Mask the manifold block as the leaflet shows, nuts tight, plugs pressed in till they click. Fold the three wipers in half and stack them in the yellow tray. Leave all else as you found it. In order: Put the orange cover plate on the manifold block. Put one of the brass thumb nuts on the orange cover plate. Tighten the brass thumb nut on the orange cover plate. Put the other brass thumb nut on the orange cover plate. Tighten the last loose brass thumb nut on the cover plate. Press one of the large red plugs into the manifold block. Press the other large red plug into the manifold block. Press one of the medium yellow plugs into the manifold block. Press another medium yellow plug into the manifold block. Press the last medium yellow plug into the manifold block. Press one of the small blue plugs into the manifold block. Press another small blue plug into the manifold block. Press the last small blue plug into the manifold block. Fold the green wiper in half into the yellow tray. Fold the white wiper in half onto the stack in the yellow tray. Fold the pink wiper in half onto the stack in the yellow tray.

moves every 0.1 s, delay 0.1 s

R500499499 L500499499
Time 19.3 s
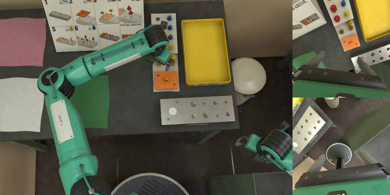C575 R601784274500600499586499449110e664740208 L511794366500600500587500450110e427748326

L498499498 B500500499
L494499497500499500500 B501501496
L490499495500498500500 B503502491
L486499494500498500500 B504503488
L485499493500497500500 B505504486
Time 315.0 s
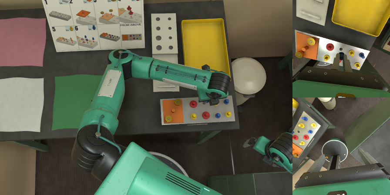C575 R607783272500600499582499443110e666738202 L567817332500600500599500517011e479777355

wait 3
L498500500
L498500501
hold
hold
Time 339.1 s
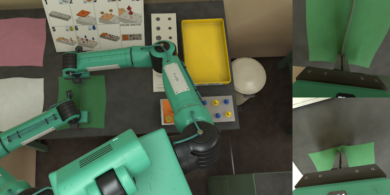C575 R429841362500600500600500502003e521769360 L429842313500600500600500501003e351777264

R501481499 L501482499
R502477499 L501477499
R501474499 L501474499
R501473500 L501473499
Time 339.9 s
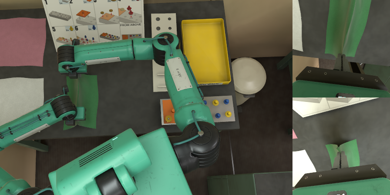C575 R429821362499600500600501502002e522759365 L429822313500600500600500502003e348770268

R502473500 L501473499
R502474500 L501474499
R501473499 L501474499
R501473499 L501473500
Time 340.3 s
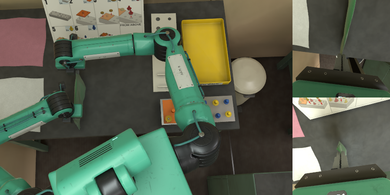C575 R430809362499600500600501502002e523753367 L429810313500600500600500502003e347765271

R501473499 L501473499
R501473500 L501473500
R501474499 L501474499e495478509
R501476499 L501477499e494472510
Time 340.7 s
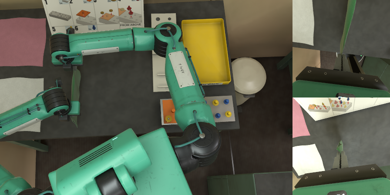C575 R429798362499600500600501502002e522747369 L429798313500600500600500502003e346758275

R502480499 L500480500e496479507
R501485500 L501485500
R501491499 L501491499
R501495499 L501496499
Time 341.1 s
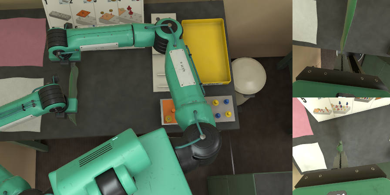C575 R430790362499600500600501502002e522744369 L429791313500600500600500502003e345752277

hold
hold
hold
hold
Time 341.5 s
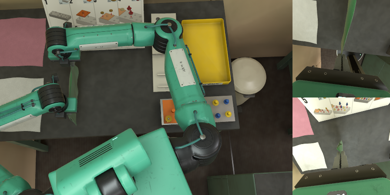C575 R430789362499600500600501502002e522744369 L428790313500600500600500502003e345752277

hold
hold
hold
hold
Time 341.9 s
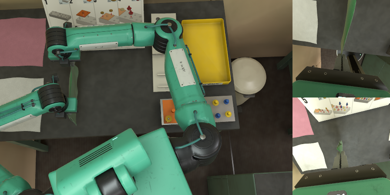C575 R430789362499600500600501502002e522744369 L428790313500600500600500502003e345752277

hold
hold
hold
hold
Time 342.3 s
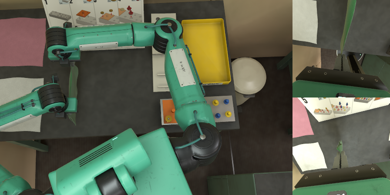C575 R430790362499600500600501502002e522744369 L428790313500600500600500502003e345752277

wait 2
B501498494
B504495481
B506491467
R504500502 L504499502 B508487455
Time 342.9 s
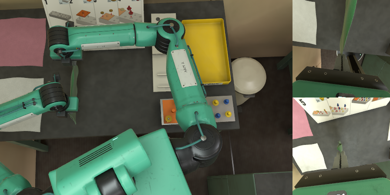C575 R435789365500600501600500498002e531744369 L432790316501600500600499498003e350752287

B510484444
B512482436
B512480430
B512480427
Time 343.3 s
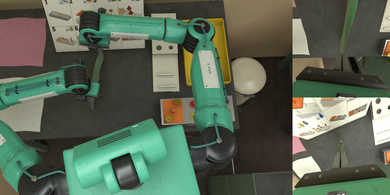C575 R465790381499600500598501480002e562744367 L454790333500600500598500480003e368752321

B513480428
B512481432
B511483439
B509485448
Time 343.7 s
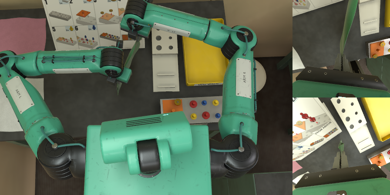C575 R504790391499600500592501460002e593744357 L482790347500600500592500460003e394752352

B507489460
B505493473
B503497487
hold
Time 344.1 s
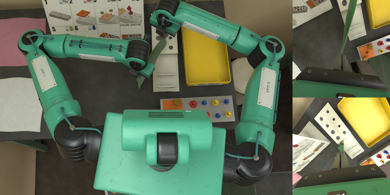C575 R524789393499600500587501450002e606744351 L498790351500600500587500450003e408752363

hold
hold
hold
hold
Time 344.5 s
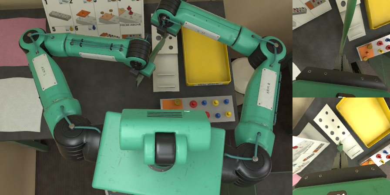C575 R523789393500600500587500450002e606744352 L497790351500600500587500450003e407752363

hold
hold
hold
hold
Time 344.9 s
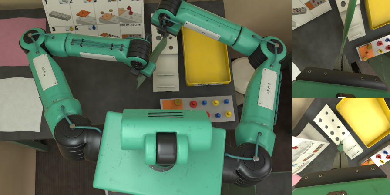C575 R523790393500600500587501450002e606744352 L497790352500600500587500450003e407752363

hold
hold
hold
hold
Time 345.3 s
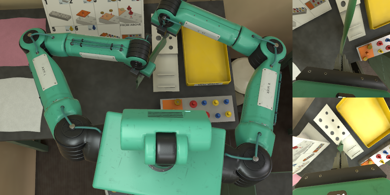C575 R523790393500600500587501450002e606744352 L497790351500600500587500450003e407752363

hold
hold
hold
hold
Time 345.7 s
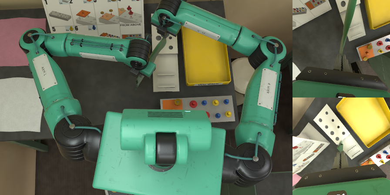C575 R523790393500600500587501450002e606744352 L497790351500600500587500450003e407752363

R503499500 L504499499
R506499502500499499500 L509499500500499500500
R510499505500497499500 L516499502500496500500e515494509
R513499508500494500500 L522499503500494500500e521487513
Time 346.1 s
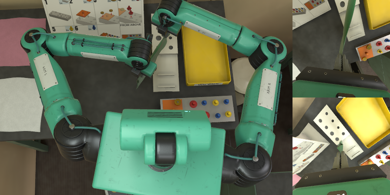C575 R525790394500600500587500452002e607744351 L499790352500600500587500451003e411751365

R516498511500492500500 L528499504500493500500e526490514
R519498512500492500500 L532498504500491500500e532500512
R519499512500491500500 L533498505500491500500e534504510
R519499511500491500500 L533499505500491500500e533502509
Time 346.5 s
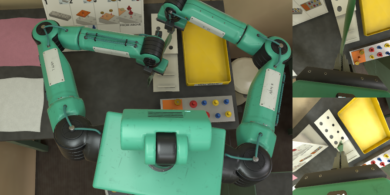C575 R532789399500600500593500462002e611742350 L512790354500600500593500462003e425749371

R518498511501491500500 L532499506500491500500
R518498511501491500500 L533498506501491500500
R518499511500491500500 L533498506501491500500
R519499511500491499500 L533499506500491500500
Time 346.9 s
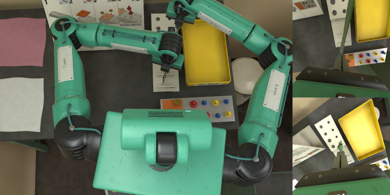C575 R540789404500600500597500476002e615741349 L527790358500600500597500475003e439750374

R519500511501491499500 L534500506500491500500
R520500510501491500500 L535501507500491499500
R523501510500493500500 L535502507501493499500
R526502510500494500500 L536502507501494500500
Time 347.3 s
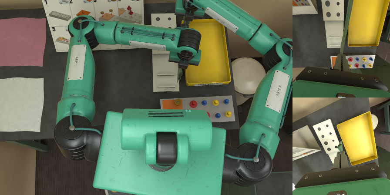C575 R549789409500600500599500489002e619740347 L542790361500600500599500489003e454750375

R528504509501495500500 L536503507500495500500
R529504509501496499500 L536505507500496499500
R528504509500496499500 L535505507500496499500
R527504509500496500500 L534505507500496499500e532497495
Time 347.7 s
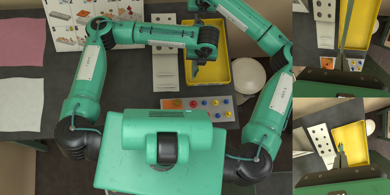C575 R561792414500600500600500496002e624740345 L558792365499600500600501496003e469750373

R528505509501496500500 L534505507500496499500
R528505508501496500500 L535505507500497499500
R528505508501496499500 L535505507501497500500
R527505509501496499500 L535505507501496500500
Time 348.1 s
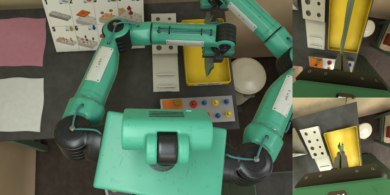C575 R574794417500600500600500502002e629740342 L574795369499600500600501502003e484749369

R527505508501496500500 L535506507500496499500
R526507507500496500500 L533508506500496499500
R521511506 L526511503
R515515503 L518514501
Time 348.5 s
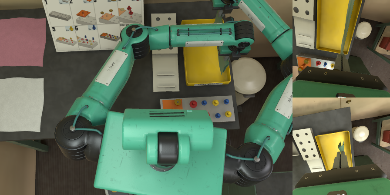C575 R586798421500600499600500508002e632741340 L589799373499600500600501509003e498749363

R508513501 L509513500
R503508500 L504509499
R500503500 L501504498
hold
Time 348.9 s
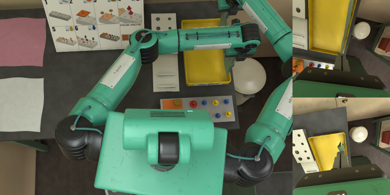C575 R591803421500600499600500508002e632743339 L593804373499600500600501509003e501750361

hold
hold
hold
hold
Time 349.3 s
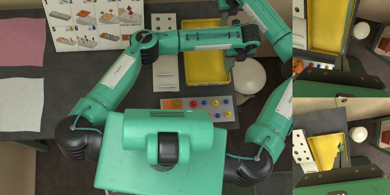C575 R591803422500600499600500508002e632743339 L593804373499600501600501509003e501750361

hold
hold
hold
hold
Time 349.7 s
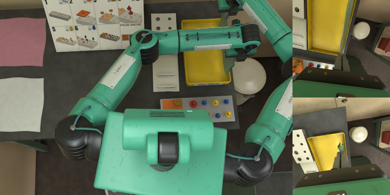C575 R591803422500600499600500508002e632743339 L593804373499600501600501509003e501750361

hold
hold
hold
hold
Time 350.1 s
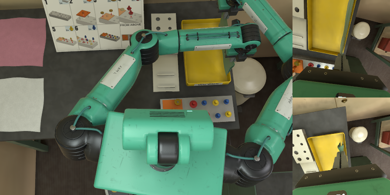C575 R591803422500600499600500508002e632743339 L593804373499600501600501509003e501750361

R496501499501499500500 L498501498
R495503499501499501500 L497503497499500499500
R495506499501500501500 L496507497e498502501
R494509499 L496509498
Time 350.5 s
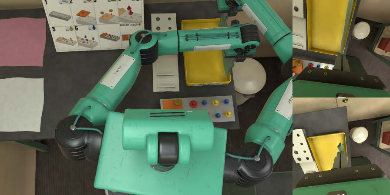C575 R590805421499600500600501509002e633744338 L593806373500600500600500509003e500751361

R493512499 L495511498
R492513499 L493513497
R490513499 L492514497
R489513498501499499500 L492514497499500499500
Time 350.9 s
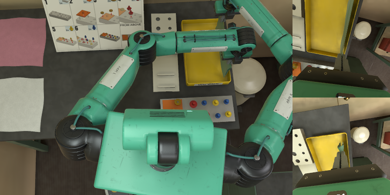C575 R588811421499600500600501509002e631747339 L591812373500600500600500509003e498754361

R489512498501499498500 L491513497499500498500
R488511498501500497500 L489511497500500496500
R487510499501500496500 L488511498500500496500
R485509499501500496500 L487510498500500496500
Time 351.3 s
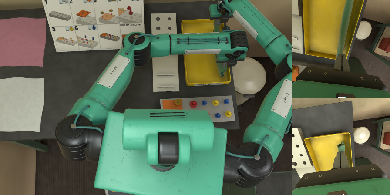C575 R584816421504600501599496510002e628749340 L587817373504600500599496510003e492759363

R486509498501500496500 L487510498500500496500
R486509498501500496500 L487510498500501495500
R486509498500500496500 L488509497500501496500
R486509498500500496500 L487509498500500496500
